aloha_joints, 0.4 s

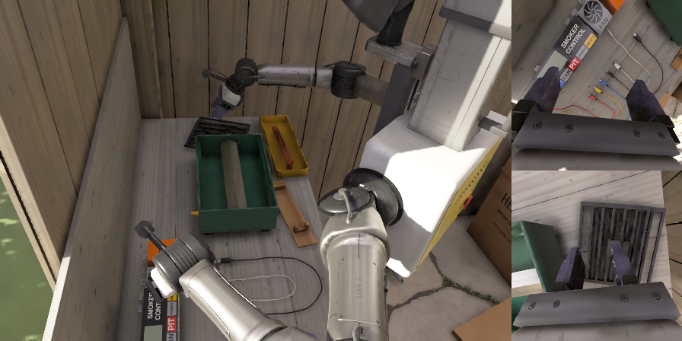R joints 77 20 -81 62 -100 58 -7, 724 -83 143, 36 37 -86, 73 -69 1, 40. L joints 64 129 -74 137 -70 50 -6, 239 483 249, 40 -23 -89, -20 -97 16, 94. Torso joints 324. Base. Camera -161 768 965, 47 -58 -66, -74 -67 6
[1.116, 2.250, -1.292, 2.397, -1.230, 0.867, -0.097, 1.00, 1.346, 0.355, -1.406, 1.076, -1.739, 1.004, -0.124, 0.42, 0.324, 0.000, 0.000, 0.000]

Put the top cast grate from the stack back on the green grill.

[1.116, 2.250, -1.292, 2.397, -1.230, 0.867, -0.097, 1.00, 1.311, 0.329, -1.445, 1.017, -1.875, 0.924, 0.135, 0.36, 0.324, 0.000, 0.000, 0.000]
